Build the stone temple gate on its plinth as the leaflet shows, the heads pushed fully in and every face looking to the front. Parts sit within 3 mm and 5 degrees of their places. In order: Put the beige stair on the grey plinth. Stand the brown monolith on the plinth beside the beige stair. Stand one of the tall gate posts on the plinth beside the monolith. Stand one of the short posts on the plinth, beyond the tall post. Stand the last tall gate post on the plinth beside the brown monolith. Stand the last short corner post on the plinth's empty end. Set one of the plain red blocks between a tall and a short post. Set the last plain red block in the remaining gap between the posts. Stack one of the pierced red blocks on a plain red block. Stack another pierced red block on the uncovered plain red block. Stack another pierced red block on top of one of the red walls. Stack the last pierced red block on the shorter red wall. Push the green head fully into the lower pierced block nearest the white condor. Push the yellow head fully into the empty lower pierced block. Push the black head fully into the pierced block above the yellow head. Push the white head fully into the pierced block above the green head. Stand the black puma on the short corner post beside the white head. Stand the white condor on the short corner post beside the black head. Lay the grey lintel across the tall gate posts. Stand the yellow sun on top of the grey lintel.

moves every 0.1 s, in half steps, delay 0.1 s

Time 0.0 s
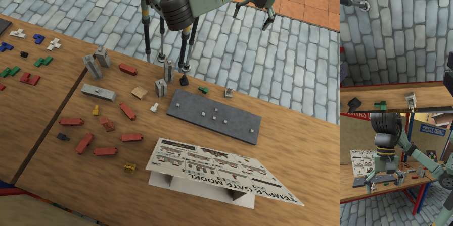C569 R590638408500600500591500459120e510602375

hold
R491500494
R474500488500500500496
R447502475500502500500
R421502463500504500495
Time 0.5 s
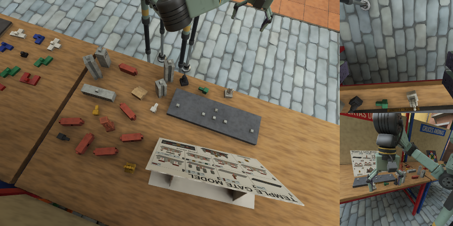C569 R585638406500600500591500458116e504602374

R398504453
R387504448500504500495
R383504445502504502500
R381502445502504502495e368508514
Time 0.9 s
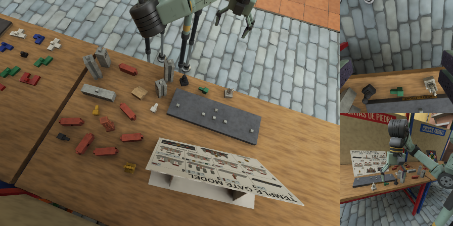C569 R562639395501600500590499455108e480607371

R383504447500504502500e366504525
R383502447500504502496e368492544
R381504445500504502500e373502549
R381504445500504502496e377496563
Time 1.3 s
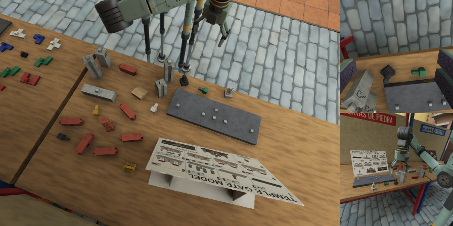C569 R541640386501600500588499453101e459607375

R385504447500504502500e391506564
R383504445502504502495e399498575
R383502445502504502500e409496579
R383502445500506502495e420494582
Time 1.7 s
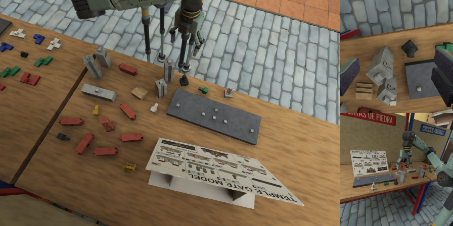C569 R517640375501600501587499451093e435608389

R381504445e431498580
R385504445500504502496e444496574
R389508448500504502500e454508560
R393516447500504502496e463502557
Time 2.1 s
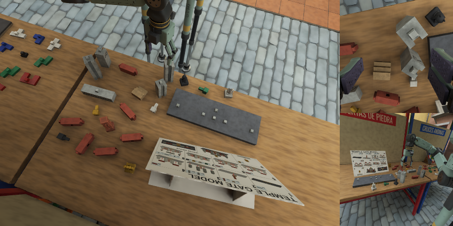C569 R490641362501600501585500448086e418608409

R411538449500504502500e473504544
R431562451498504502496e478520525
R455588454498504502500e481544503
R469610455498504500500e485554492
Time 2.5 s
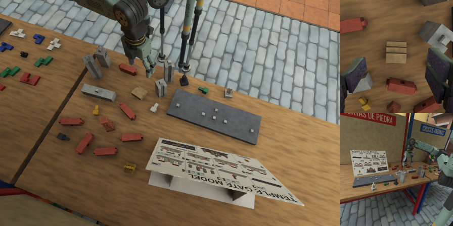C569 R474653352500600500584500445079e413613414

R480612462500504500500e490554488
R487606470
R493582479498502502500
R498556489498502502497
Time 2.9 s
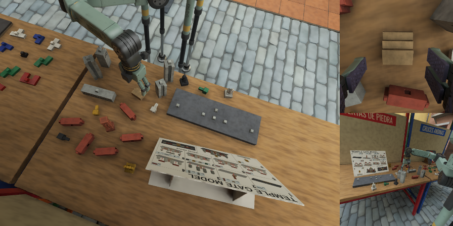C569 R471674346500600501583500444079e411623412

R501532496
hold
hold
hold
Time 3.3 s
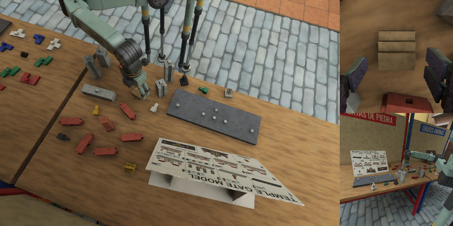C569 R471678345500600500582500443076e411625412

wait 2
R500506500
R500514500
R500524500
R500530500
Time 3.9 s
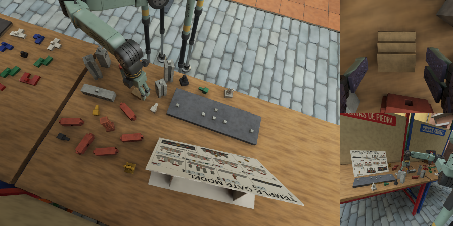C569 R471681345500600500582500443076e410626412

R500526500
R500520500
R500512500
hold
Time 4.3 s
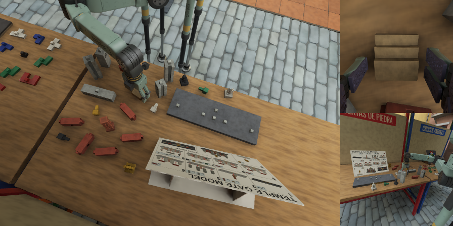C569 R471685345500600500582500443076e410629412

hold
R500498500500500500469
hold
hold
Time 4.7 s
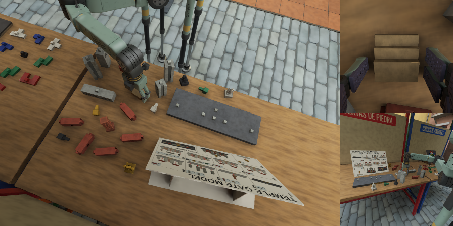C569 R471685345500600500582500443069e410628412

hold
hold
hold
hold
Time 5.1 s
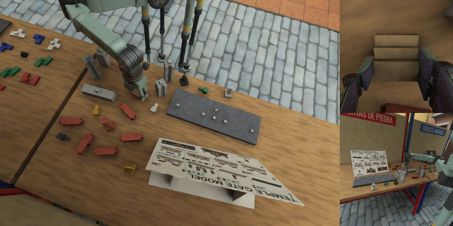C569 R471685345500600500582500443054e410628412

hold
hold
hold
R500496500
R500484500e498486502
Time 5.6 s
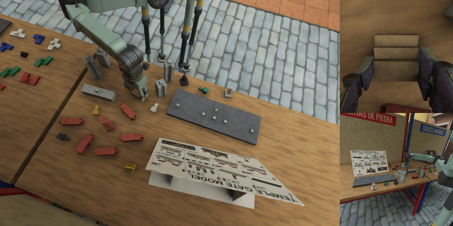C569 R471685345500600500582500443053e410628412

R500466500e498468502
R500452500e500454500
R500448500e500452502
R500454500e500458502
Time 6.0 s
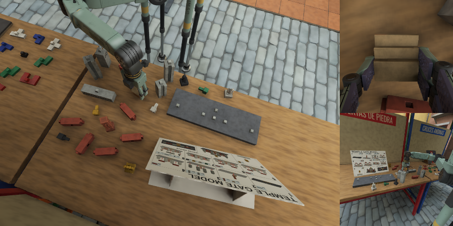C569 R471678345500600500582500443053e410620412

R500470500e498468500
Re498484500
hold
hold
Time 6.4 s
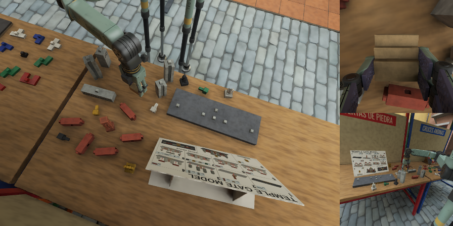C569 R471672345500600500582500443053e410616412

hold
R500496500
R500494500
R500484500
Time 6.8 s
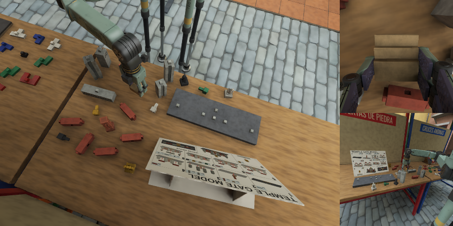C569 R471673345500600500582500443053e410616412

R500466500
R500444500
R504430501
R518426499500498500500
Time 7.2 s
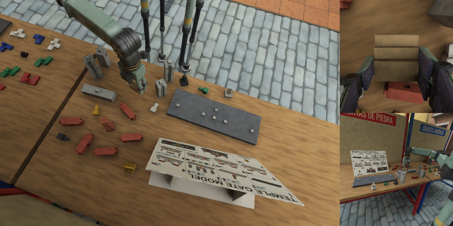C569 R471664345500600500582500443053e411611412

R539436496500496500500
R570456491500494500500
R595476489500494500500
R618488486500492500500
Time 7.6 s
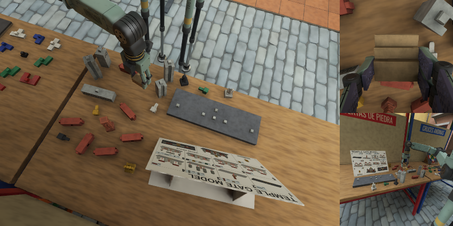C569 R478654345500600500584500445053e415606407

R626494486500490498500
R628498486500490498500
R628502484498490498500
R622508481498490500500
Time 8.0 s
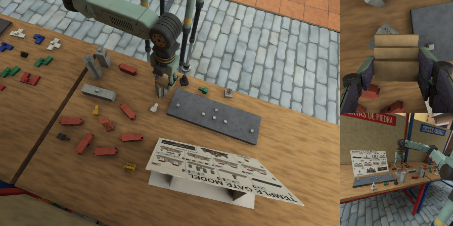C569 R507652341500600501587501451053e434602387

R621520479498490500500
R616538474498490498500
R610550469498490498500
R609558467498490498500
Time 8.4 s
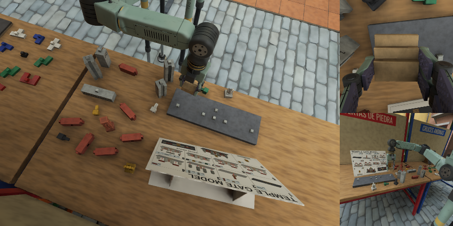C569 R531658336500600500591500458053e453605374

R605560466498490500500
R598556469498492500500
R587550473498492498500
R564538478498494498500
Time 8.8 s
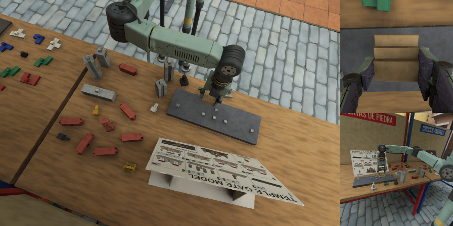C569 R553669330500600501593501464053e473611367

R539524484
R518512491498498500500
hold
hold
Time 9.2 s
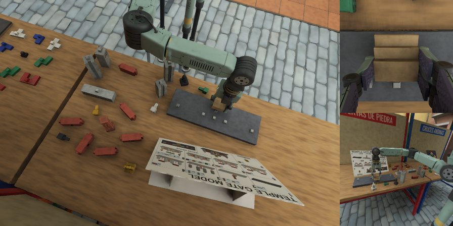C569 R560674327500600500594500466053e478613365

hold
hold
R498502498
R497504495
R497506493
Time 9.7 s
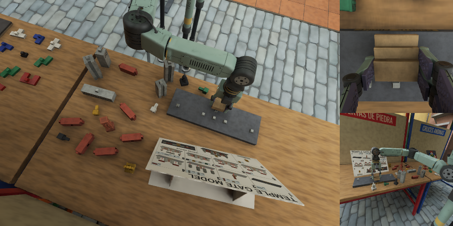C569 R560674327500600500594500466053e478614365

R497508491
R499510494
R499510496
R498510498
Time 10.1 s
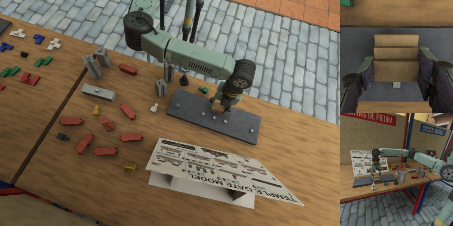C569 R560676325500600500594500466053e478615365

R500508500
R500510500
R500510500
R500510500
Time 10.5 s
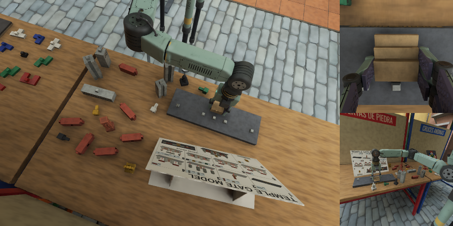C569 R559679325500600500594500466053e478616365

R500508500
hold
hold
R500502500500500500513
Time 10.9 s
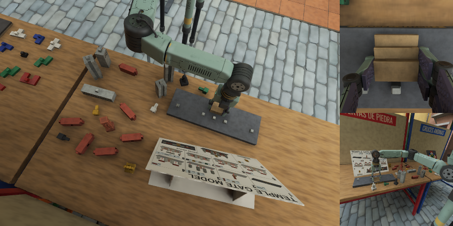C569 R559680325500600500594500466053e478616365

hold
hold
hold
hold
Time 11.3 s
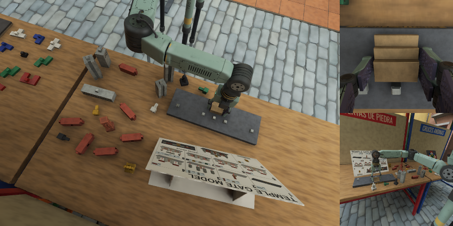C569 R559680325500600500594500466067e478617365

hold
R500494500
R500482500500504500500
R502462500500510500500
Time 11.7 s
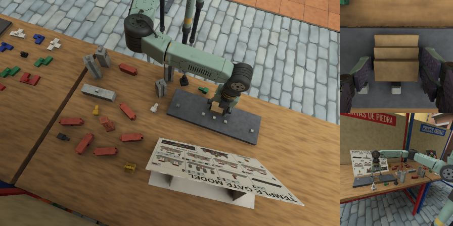C569 R559679325500600500594500465067e478616365

R504436501500522500500
R500418502500536500497
R480418499500552500500
R451434492500562500496
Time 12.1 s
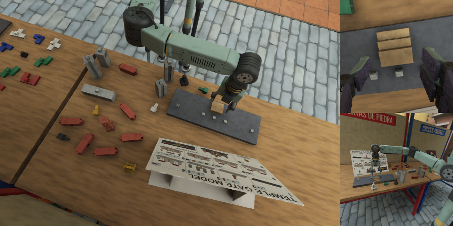C569 R558664325500600499582500443064e478608367

R417460485502566500500
R392478481502568500500
R378490479502566500500
R374492478500566500496
